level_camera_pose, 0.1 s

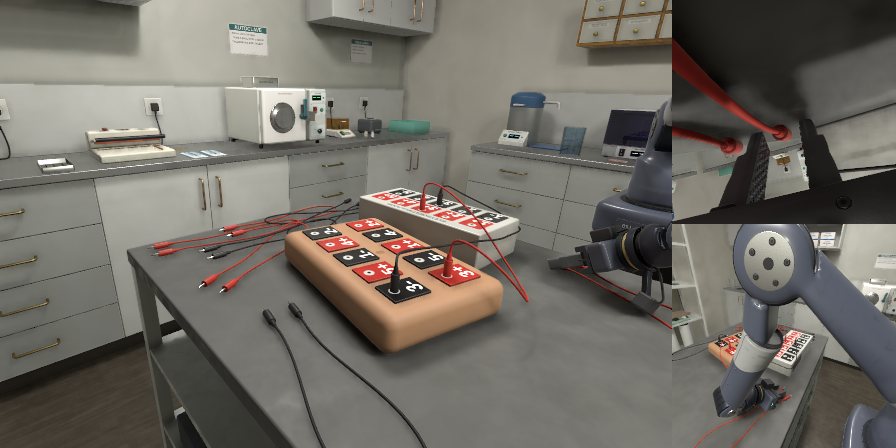R 437 305 656, -32 53 78, -93 0 -38, 28. Base. Camera 1170, 1 34 94, 100 -2 0
R609576414468553578407500462028 B500500500

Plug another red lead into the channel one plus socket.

R609577414468554578407500462000
